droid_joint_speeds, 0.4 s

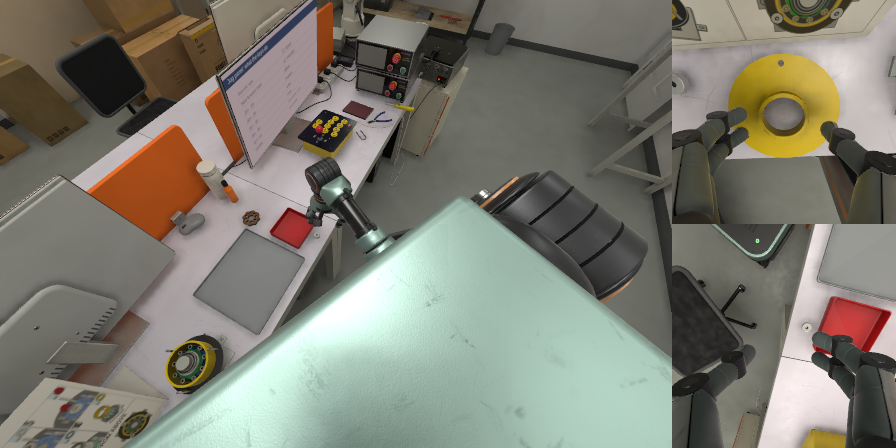R joints 5 3 101 3 -106 -41, 440 -254 198, 0 -1 -100, 75 66 0, 58, tips 0 -38 145, 12 37 146, -12 37 147. L joints -36 43 93 41 -57 112, 208 469 55, -1 1 -100, 33 -94 -2, 75, tips 0 47 145, 12 -45 147, -12 -45 147. Torso joints 892. Base. Camera 105 -39 887, 39 -30 -87, -60 -80 0

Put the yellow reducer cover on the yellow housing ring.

[0.00, 0.00, 0.00, 0.00, 0.00, 0.00, 0.54, 0.000, 0.000, 0.000, 0.000, 0.000, 0.000, 0.000, 0.000, 0.000, 0.06, -0.11, -0.12, -0.05, 0.02, -0.07, 0.40, 0.000, 0.000, 0.000, 0.000, 0.000, 0.000, 0.000, 0.000, 0.000, 0.000, 0.000, 0.000, 0.000]
